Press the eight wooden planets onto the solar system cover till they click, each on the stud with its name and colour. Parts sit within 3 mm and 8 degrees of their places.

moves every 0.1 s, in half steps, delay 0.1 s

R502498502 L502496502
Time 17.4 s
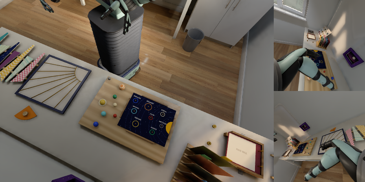C563 R394630452593524471465528411080t513490603i518589604m503590605e355669534 L485597372456544422411468533080t513510603i518411604m503411605e554581427

Lm500501500
Li498500500m500516499
Li496500500m500537488
R500496502 Li496500500m501548468
Li497500500m502537463
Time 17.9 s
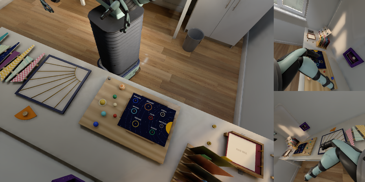C563 R395630452593524472465528411080t513490603i518589604m503590605e355669534 L485597372456544422411468533074t513510603i515411604m503436600e554581427

Lm502518471
hold
Lm500502494
Lm500500496
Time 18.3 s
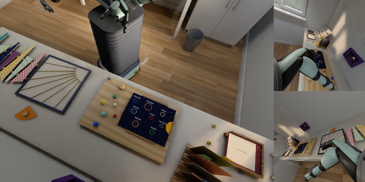C563 R394630452593524472465528411080t513490603i518589604m503590605e355669534 L485597372456544422411468533060t513510603i513411604m505464566e554581427

R502490504e483472520 L503490504e500478518
R503474504498500502500e464424550 L503474506e496438548
R503458506e463390560 L503458508498500502500e493412560
R501456508e473388553 L503454508e488408553
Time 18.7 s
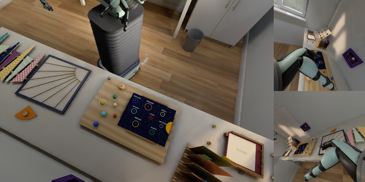C563 R395626452593525472465527410080t513490603i518589604m503590605e351661539 L485593372456543421411468533060t513511603i513411604m505463563e553575433

R500464504e485402542 L502464504e483416540
R496482498502500498500e488428531 L498482498502500498500e480438530
Re490460517 L497496494e483468520
R496500498 L497500496e493494509
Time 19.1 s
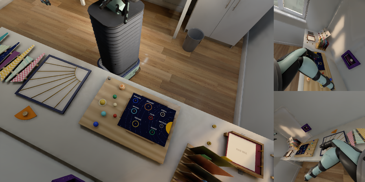C563 R395620452593524472465528410080t513490603i518589604m503590605e347640549 L486587373456543421411469532061t513511603i513411604m505463563e550557443

Le502502504
hold
hold
B499503500
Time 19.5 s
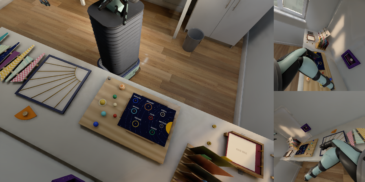C563 R394621452593524472465528411080t513490603i518589604m503590605e346638549 L485587372456544422411469533061t513511603i513411604m505463563e549556444

B495514500
B490528500
B486540500
B483546500
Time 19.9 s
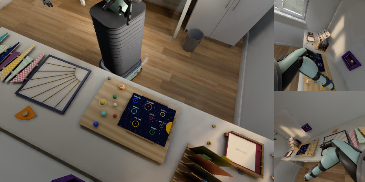C563 R400621449593523472466528411080t513490603i518589604m503590605e352638547 L491587369456544421411469533061t513511603i513411604m505463563e555556441

B483545500
B486538501
B492525501
hold
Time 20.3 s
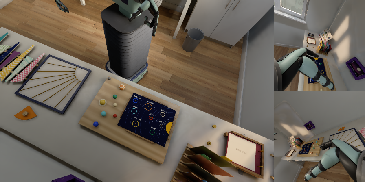C563 R423620439593525472465528411080t513490603i518589604m503590605e370638538 L514588359456543422411468532060t513511603i513411604m505463563e574556433

hold
hold
hold
hold
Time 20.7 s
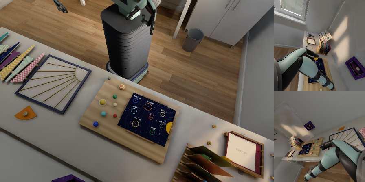C563 R419621440593524472466528410080t513490603i518589604m503590605e373638537 L510587360456544421411469532060t513511603i513411604m505463563e575556432

hold
hold
hold
hold
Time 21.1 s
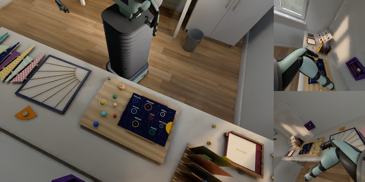C563 R422620439593525472465528411080t513490603i518589604m503590605e372638537 L513587359456544421411468532060t513511603i513411604m505463563e576556432

hold
hold
L500502502501502504500
L490510499507504511500e499504490
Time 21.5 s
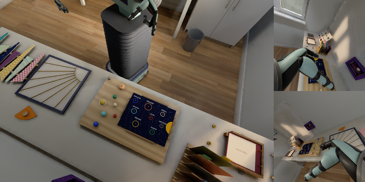C563 R421621440593524472466528411080t513490603i518589604m503590605e372638537 L511587360456544422411468533060t513511603i513411604m505463563e576556432

L478522499512506518500e498504484
L462532501517508528500e499508474
L447542504525510539500e500514466
L437548508534510551500e501520458
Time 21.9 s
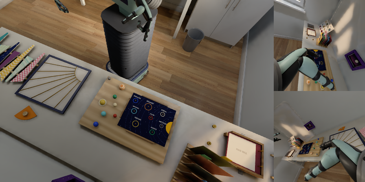C563 R421621439593524472465528411080t513490603i518589604m503590605e372638537 L504594360444543429420449532060t513511603i513411604m505463563e576557428

L426550515543506564500e502526452
L414548524552502573500e500532448
L408540531562498582500e501540444
L403526534573492592500e501548440
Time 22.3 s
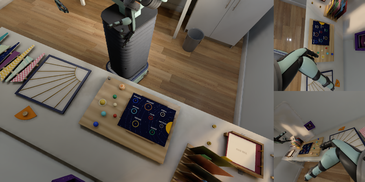C563 R421621439593524472465528411080t513490603i518589604m503590605e372638537 L485605364423530443458410509061t513511603i513411604m505463563e576563418

L403510532587482597500e500556437
L411494523601474599500e496564437
L421478506611466600500e496572437
L438466482621458601500e497578441
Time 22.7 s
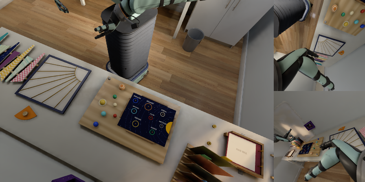C563 R421621439593524472465528411080t513490603i518589604m503590605e372638537 L464606368419508441532423445061t513511603i513411604m505463563e575574405

L459468455629454600500e494586447
L480476429633450597500e490592450
L503484412631446595500e489592458
L519492408627446596500e490580469
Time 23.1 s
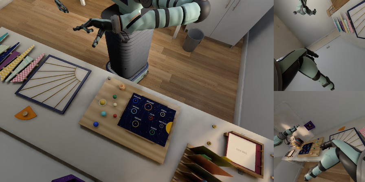C563 R421621439593524472465528411080t513490603i518589604m503590605e372638537 L458601355437521425576534445061t513511603i513411604m505463563e574591394

L538514402622444590500e485580474
L552542408615442585500e487578478
L563572417609438578500e484578484
L565596433601438567500e481576488
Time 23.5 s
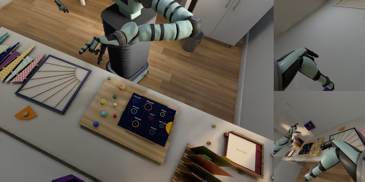C563 R421621439593524472465528411080t513490603i518589604m503590605e372638537 L467608334445549432533587536061t513511603i513411604m505463563e572607388

L562606455590438555500e483564492
L559612477581440546500e484566496
L555610497570444535500e484562498
L549602510559450525500e484554500
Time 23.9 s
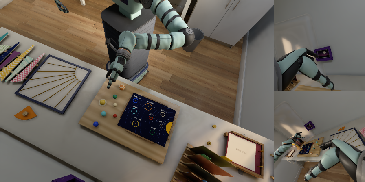C563 R421621439593524472465528411080t513490603i518589604m503590605e372638537 L480633326448567447474546585061t513511603i513411604m505463563e570622387

L540588517550456518500e484548502
L534572522543462511500e484540502
L527556524534470506500
L522542521524478503500
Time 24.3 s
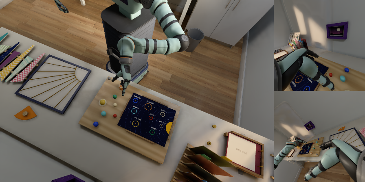C563 R421621439593524472466528411080t513490603i518589604m503590605e372638537 L489652330453578458443510582061t513511603i513411604m505463563e567632388

L514528516518484502500
L507514511510490501500
hold
L502498502
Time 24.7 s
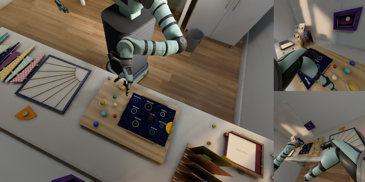C563 R421621439593524472466528411080t513490603i518589604m503590605e372638537 L491659333456581462435500576061t513511603i513411604m505463563e566636388

hold
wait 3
L501494504
L501492504
hold
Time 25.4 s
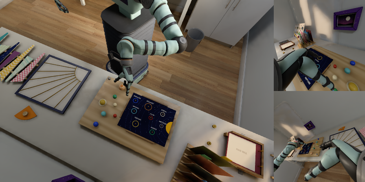C563 R421621439593524472466528411080t513490603i518589604m503590605e372638537 L492658333456581462435500576061t513511603i513411604m505463563e566636388

hold
hold
L498516498t500496501i500504501e489528505
L493538491t500490501i500509501e480556512
L488558486500500500500t500489501i500512501e469578520
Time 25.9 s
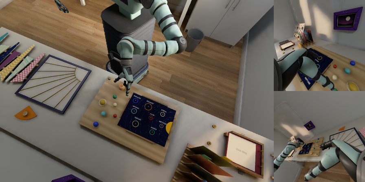C563 R421621439593524472466528411080t513490603i518589604m503590605e372638537 L492660333456581462435500576059t513510603i513412604m505463563e566638389

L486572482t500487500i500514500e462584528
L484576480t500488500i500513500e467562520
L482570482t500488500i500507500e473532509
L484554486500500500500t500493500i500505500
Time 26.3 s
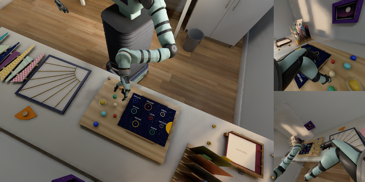C563 R421621439593524472465528411080t513490603i518589604m503590605e372638537 L488675328456582463435500576037t513495604i513428605m505463563e559653393

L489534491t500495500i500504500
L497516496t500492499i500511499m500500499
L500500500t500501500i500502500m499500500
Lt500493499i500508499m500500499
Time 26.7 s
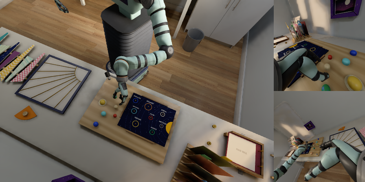C563 R421621439593524472465528411080t513490603i518589604m503590605e372638537 L486684325456582463435500576025t513487604i513435605m505463562e556656394

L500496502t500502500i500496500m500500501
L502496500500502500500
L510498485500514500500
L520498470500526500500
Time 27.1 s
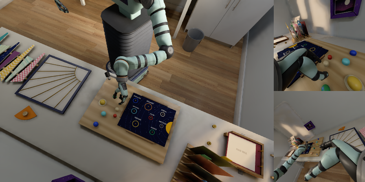C563 R421621439593524472466528411080t513490603i518589604m503590605e372638537 L486684325456582463435500576022t513485604i513437605m505464563e556656394

L524496469500530502500
L522494472500528502500
L512494483498516500500
Lm500500499
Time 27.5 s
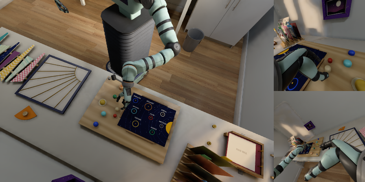C563 R421621439593524472465528411080t513490603i518589604m503590605e372638537 L490685319449582473453499588025t513487604i513435605m505463563e564648392

L500496502
hold
L500498502t500497500i500502500
L494508499t500495500i500504500
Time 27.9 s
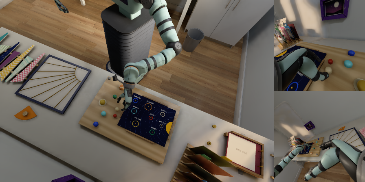C563 R421621439593524472466528411080t513490603i518589604m503590605e372638537 L490684318448581473454500589025t513487604i513435605m505463562e564647392

L486518496
L483522494t500496500i500503500e477512493
L483522494t500497500i500504500
L486516496t500497500
